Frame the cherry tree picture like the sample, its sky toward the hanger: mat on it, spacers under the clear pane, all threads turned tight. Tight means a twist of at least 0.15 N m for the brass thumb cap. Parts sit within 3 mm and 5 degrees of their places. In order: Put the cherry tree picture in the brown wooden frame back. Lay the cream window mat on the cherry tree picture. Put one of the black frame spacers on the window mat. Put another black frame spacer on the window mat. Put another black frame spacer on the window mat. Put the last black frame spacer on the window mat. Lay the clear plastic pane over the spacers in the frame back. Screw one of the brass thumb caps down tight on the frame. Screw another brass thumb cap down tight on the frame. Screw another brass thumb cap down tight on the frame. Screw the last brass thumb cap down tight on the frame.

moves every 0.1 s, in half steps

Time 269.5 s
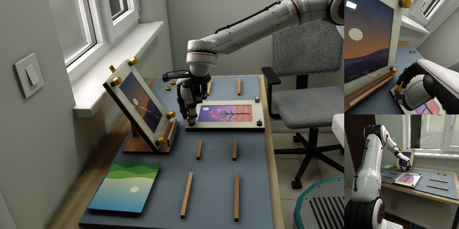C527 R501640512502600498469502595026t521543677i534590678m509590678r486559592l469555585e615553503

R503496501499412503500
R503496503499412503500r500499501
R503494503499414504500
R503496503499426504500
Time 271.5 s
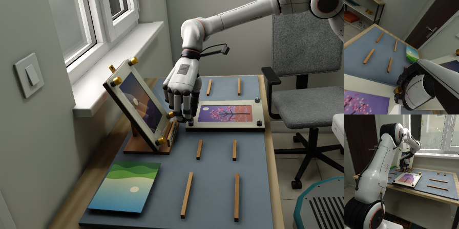C527 R501639512500600503459502409026t521543677i534590678m509590678r486558593l470555585e611557524

R503502501499424496500
R503502501499438496500t500505500i500496500m500495500
R502502499499470496500
Rt500505500i500496500m500495500
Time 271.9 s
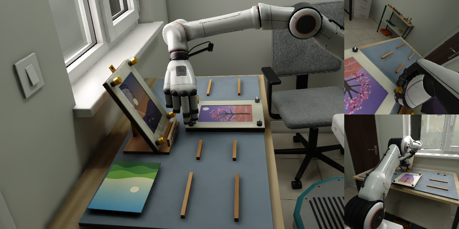C527 R501640512499600502500502400020t521546677i534587678m509587678r486558593l470555585e599570526

R503498501499500498500t500500499i500496500m500495500
Rt500499500i500496500m500495500
Ri500495500m500499500
Rt500505499i500500499m500499499
Rt501510498i499498499m500497498r500500497l500501497
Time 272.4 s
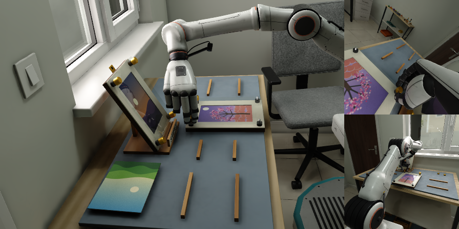C527 R501640512500600502500502400016t521546677i534583678m509584678r486558593l470555585e598571526

Rm500496498r500500496l501500496
R502498499i499496499r500500496l501501496
R502498499500514500500i499495498m500495498r500500496l501501496
R502498499500542500500r500500496
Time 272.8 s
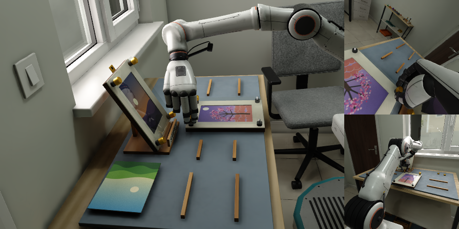C527 R501640512500600502496502400014t521548677i534583678m509583678r486558589l470557580e599570526

R502498499500564500500t501509498r499501496l500501497
R503498501501576502500t501511497i499495499m499495498r499501496l500501497
R503496501499582503500t501512497m499494498r500501496l500501497
R504496501499582504500r500501496l500501497
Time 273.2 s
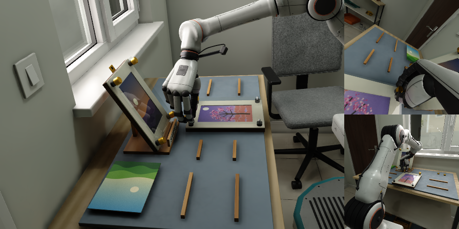C527 R502640512503600501445503417014t521548677i534583678m508583678r486558584l470558576e614554524

R502498499501576504500i499494498r500501497l500501497
R502498499501570504500r499501497
R502496499501562504500
R502498499501556504500r499502499
